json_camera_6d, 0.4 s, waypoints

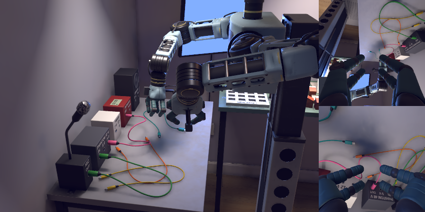R -22 44 1325, -11 95 29, 24 31 -92, 28, tips 19 -22 109, 19 22 109, -19 22 109, -19 -22 109. L 77 29 968, 2 41 91, -100 1 2, 31, tips 19 24 131, 19 -23 131, -19 -23 131, -19 24 131. Base. Camera 717, -2 -91 -41
{"right": {"position": [-0.022, 0.044, 1.325], "rotation": [0.963, 0.034, 0.268, 0.245, 0.308, -0.919], "gripper": 0.028, "thumb": [0.019, -0.022, 0.109], "index": [0.019, 0.022, 0.109], "middle": [-0.019, 0.022, 0.109], "ring": [-0.019, -0.022, 0.109]}, "left": {"position": [0.077, 0.029, 0.968], "rotation": [0.003, 0.914, -0.406, -1.000, 0.011, 0.018], "gripper": 0.031, "thumb": [0.019, 0.024, 0.131], "index": [0.019, -0.023, 0.131], "middle": [-0.019, -0.023, 0.131], "ring": [-0.019, 0.024, 0.131]}, "base": [0.000, 0.000, 0.000]}

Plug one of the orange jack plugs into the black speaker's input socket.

{"right": {"position": [0.045, 0.103, 1.193], "rotation": [0.845, 0.031, 0.534, 0.522, 0.171, -0.835], "gripper": 0.028, "thumb": [0.019, -0.023, 0.109], "index": [0.019, 0.022, 0.109], "middle": [-0.019, 0.022, 0.108], "ring": [-0.019, -0.022, 0.109]}, "left": {"position": [0.077, 0.029, 0.968], "rotation": [0.002, 0.914, -0.406, -1.000, 0.010, 0.017], "gripper": 0.031, "thumb": [0.019, 0.023, 0.131], "index": [0.019, -0.024, 0.131], "middle": [-0.019, -0.024, 0.131], "ring": [-0.019, 0.024, 0.131]}, "base": [0.000, 0.000, 0.000]}
